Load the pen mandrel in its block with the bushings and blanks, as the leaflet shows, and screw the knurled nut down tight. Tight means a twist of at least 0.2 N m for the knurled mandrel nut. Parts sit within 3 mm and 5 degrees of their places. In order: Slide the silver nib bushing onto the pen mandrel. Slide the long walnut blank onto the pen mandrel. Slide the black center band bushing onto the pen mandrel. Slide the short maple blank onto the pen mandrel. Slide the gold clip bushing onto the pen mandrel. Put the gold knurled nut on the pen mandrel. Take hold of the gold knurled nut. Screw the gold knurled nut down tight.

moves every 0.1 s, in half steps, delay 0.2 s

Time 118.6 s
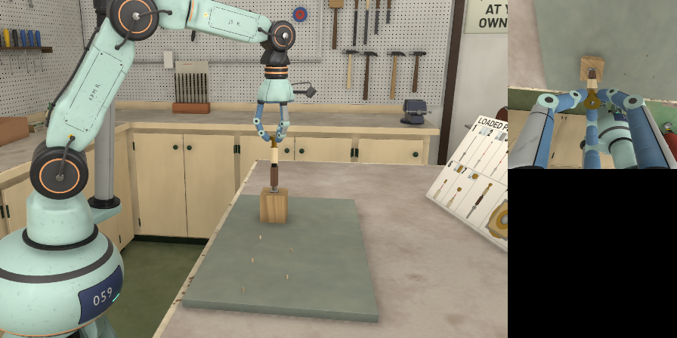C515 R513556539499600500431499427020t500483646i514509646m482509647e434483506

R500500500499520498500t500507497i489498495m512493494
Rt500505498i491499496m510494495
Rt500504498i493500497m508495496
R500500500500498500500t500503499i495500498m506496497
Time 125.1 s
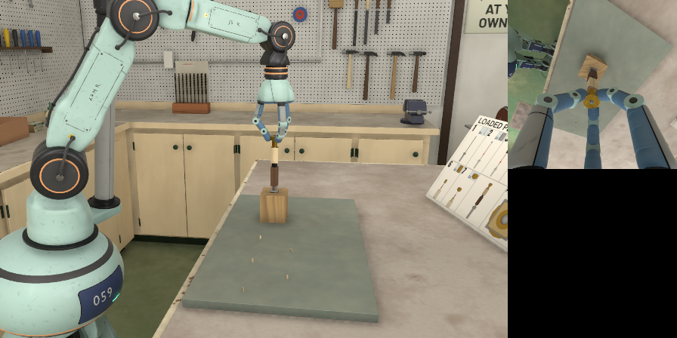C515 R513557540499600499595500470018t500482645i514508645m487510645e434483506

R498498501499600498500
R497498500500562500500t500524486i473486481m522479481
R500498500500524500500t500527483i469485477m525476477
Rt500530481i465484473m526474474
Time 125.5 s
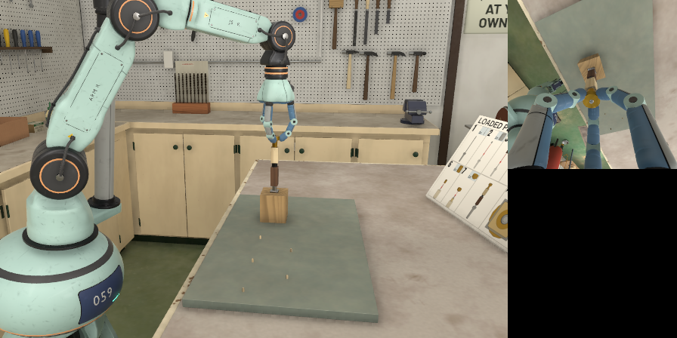C515 R512557539499600499541500409018t500481646i516506645m488510645e434483506

hold
R500498500500504500500t500529481m525473474
R500498500500528500500m525473475
R500498500500548500500
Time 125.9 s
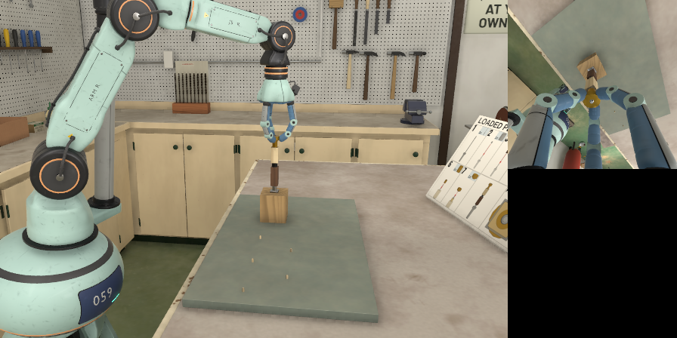C515 R512557539499600499537500407018t500482646i516506645m489511645e434483506

R500498500500536500500
Rt501529481i465485473m524472474
hold
hold
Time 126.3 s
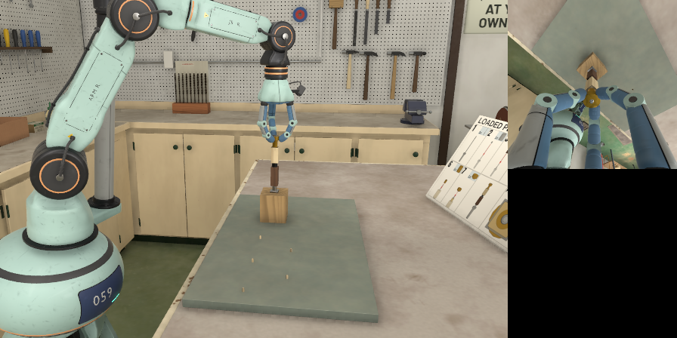C515 R512557539499600500514500401018t500482645i516505645m489511645e434483506

Rt501530481m524471474
hold
R500496500
Rt501530480i464486473m523470473
hold
Rt501530481i464487474m523469474
Rt501530481
Rt501524486i473488482m521476480
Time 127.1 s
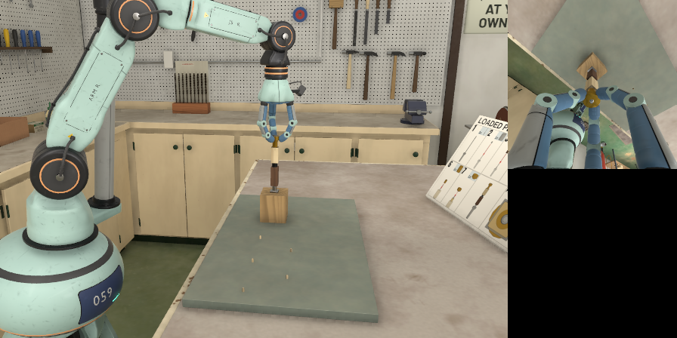C515 R512557539499600499514500401018t500482645i516506645m488510645e434483506

Rt500508496i489496495m507492495
Rt500499500i501500500m499500500
Rt500497500i502502500m497501500
Rt500496500i503503500m496502500
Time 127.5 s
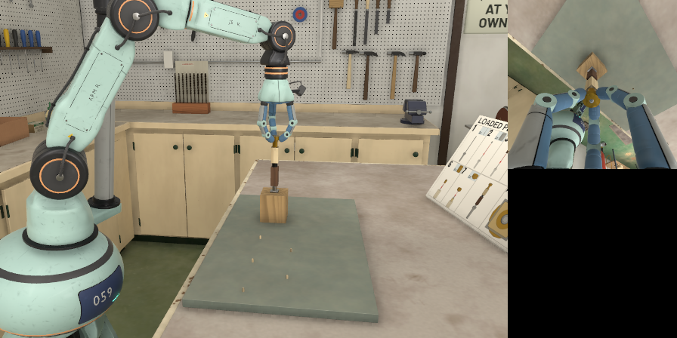C515 R512556539499600499514500401019t500480646i516506646m488511645e434483506

R500498500t500492500i507507500m490503500
Rt500492500m489503500
Rt500497501i504505501m492501501
R500498500m497500501
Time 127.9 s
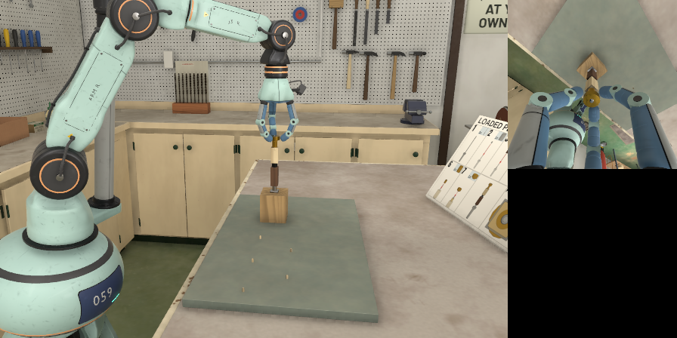C515 R512556539499600499513500401036t500472646i523512646m479514646e434483506

R500486500
R500470500
R497456500
R492446499
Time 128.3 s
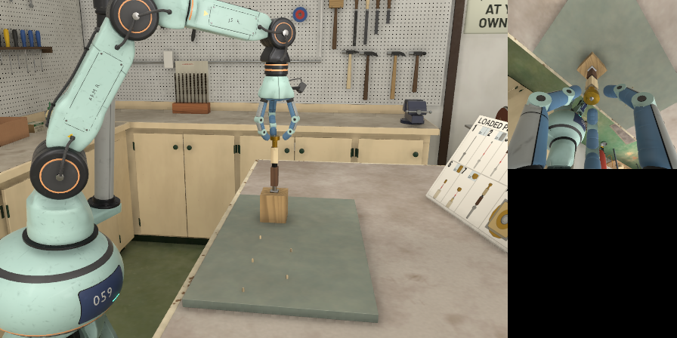C515 R513554539499600499513500401040t500472647i524514647m476514647e434483506

R475444491
R456450483
R446462479
R444478481500500500500
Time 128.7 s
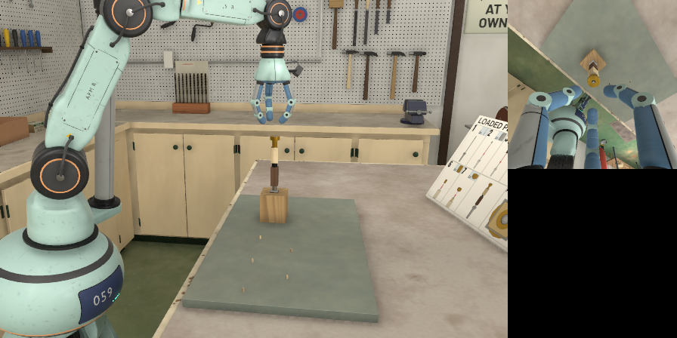C515 R509542538499600500513500401039t500473647i524514647m476514647e430481505

R454488483
R464492487
R481496492
hold
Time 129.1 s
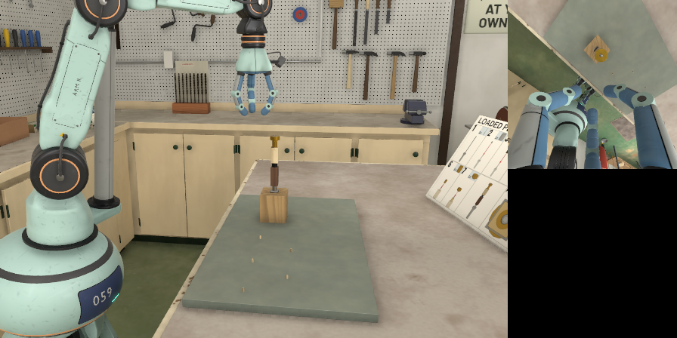C515 R497537534500600500513500401039t500473647i524514647m476514647e417476500

R500500500
hold
hold
hold
hold
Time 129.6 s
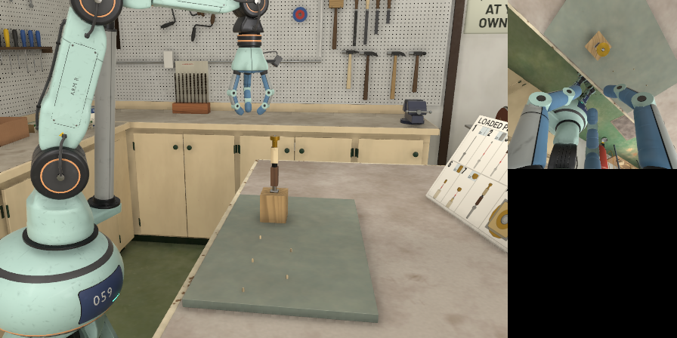C515 R496537534499600500513500401039t500473647i524514647m476514647e417475499

R500502500
hold
hold
hold
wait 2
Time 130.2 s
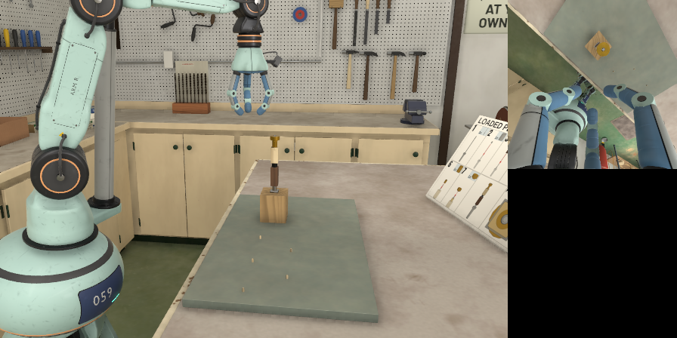C515 R496537534499600500513500401039t500473647i524514647m476514647e417475499

hold
hold
hold
hold
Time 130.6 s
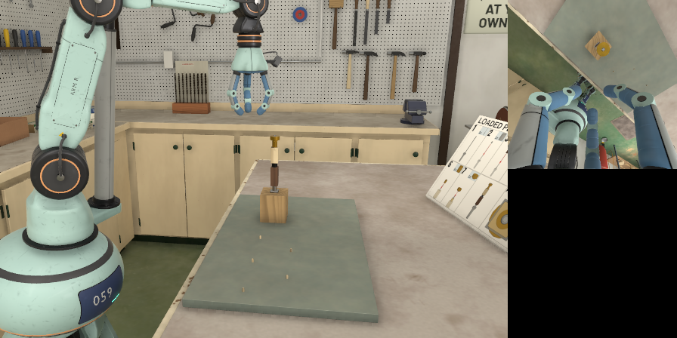C515 R496537534499600500513500401039t500473647i524514647m476514647e417475499

hold
hold
hold
hold
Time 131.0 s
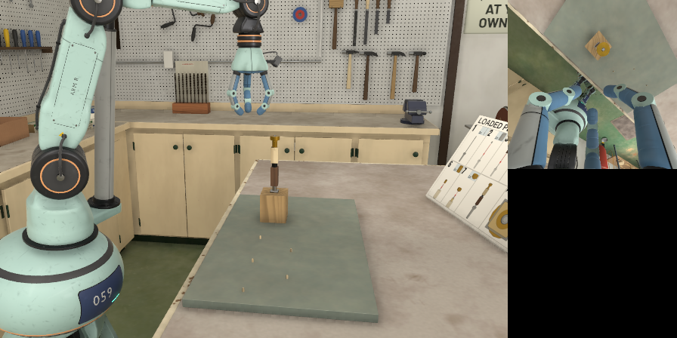C515 R496537534499600500513500401039t500473647i524514647m476514647e417475499

done
